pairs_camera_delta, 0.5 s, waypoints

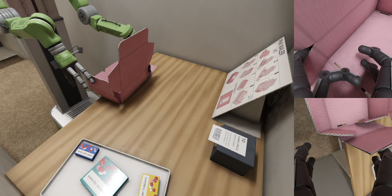R -296 -68 689, 39 78 49, 68 12 -72, 126, tips 18 -74 147, 18 74 146, -18 74 146, -18 -74 147. L -49 -135 850, 24 96 -12, -97 24 -3, 86, tips 18 37 140, 18 -65 146, -18 22 98, -18 49 145. Base. Camera 1318, 3 -73 -68

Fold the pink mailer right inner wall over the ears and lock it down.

R: position x=+43 y=-4 z=+8 rotation rx=-6.1 ry=+5.4 rz=+1.3 thumb thumb_x=+0 thumb_y=+0 thumb_z=+0 index index_x=+0 index_y=+0 index_z=+0 middle middle_x=+0 middle_y=+0 middle_z=+0 ring ring_x=+0 ring_y=+0 ring_z=-1 | L: position x=-6 y=+11 z=+16 rotation rx=+1.5 ry=+0.9 rz=-0.2 grip=-3 thumb thumb_x=+0 thumb_y=+0 thumb_z=+0 index index_x=+0 index_y=+3 index_z=+1 middle middle_x=+0 middle_y=+0 middle_z=+0 ring ring_x=+0 ring_y=+12 ring_z=+0 | base forward=+0 left=+0 turn_left=+0.0
